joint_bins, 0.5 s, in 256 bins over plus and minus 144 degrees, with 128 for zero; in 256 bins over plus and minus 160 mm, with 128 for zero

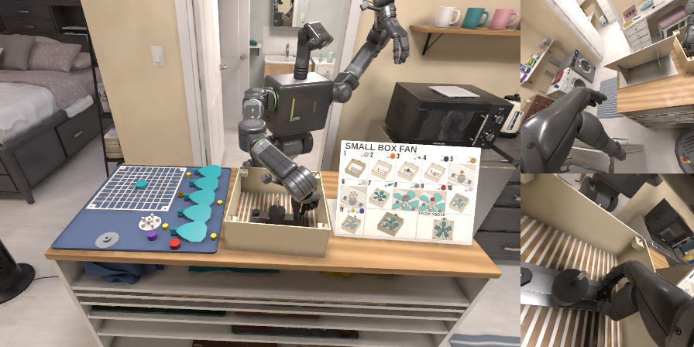R joints 91 28 -87 34 118 -111 -121, 552 -275 36, 0 0 -100, -68 73 0, 29, tips 15 25 124, 24 69 126, 7 69 125, -10 40 66, -22 39 60. L joints 17 136 47 105 133 -92 43, 262 239 442, 0 0 -100, -100 0 0, 96, tips 15 12 123, 21 -106 124, 4 -106 125, -13 -107 122, -28 -104 102. Torso joints 273. Base. Camera 1128 -680 640, -76 35 -55, 40 92 3

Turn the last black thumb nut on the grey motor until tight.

128 128 128 128 128 128 128 44 128 132 128 128 122 127 128 122 128 128 128 128 128 128 128 128 128 128 128 128 128 128 255 128 128 128 128 128 128 128 128 128 128 128 128 128 128 128 128 128 128 128
